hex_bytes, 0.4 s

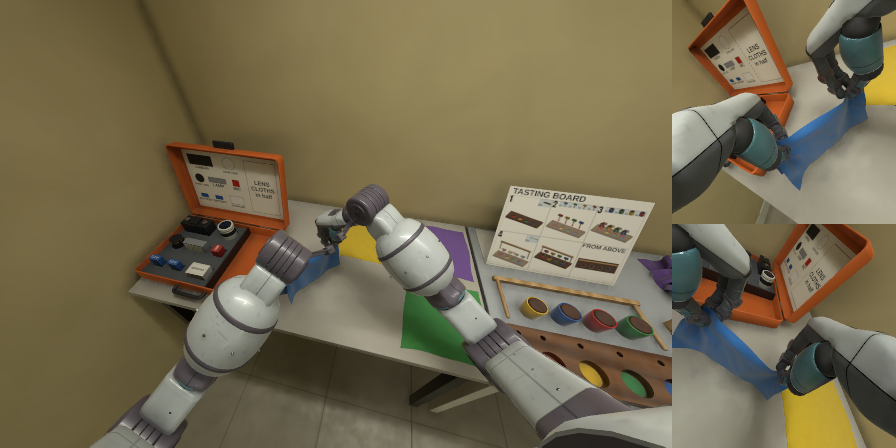R -16 583 486, 2 100 -1, -73 2 68, 0, tips 22 54 150, 30 70 155, 6 67 151. L -137 578 375, 0 100 -1, 47 -1 -88, 0, tips 23 -55 150, 29 -74 155, 6 -67 153. Base. Head -5 45. Camera 1524, 0 71 71, 100 0 0

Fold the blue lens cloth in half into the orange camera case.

8CCAB78388037FC579FFF8008008008008008008008008007317908497EE7FE558FFF800800800800800800800800800800800800800800
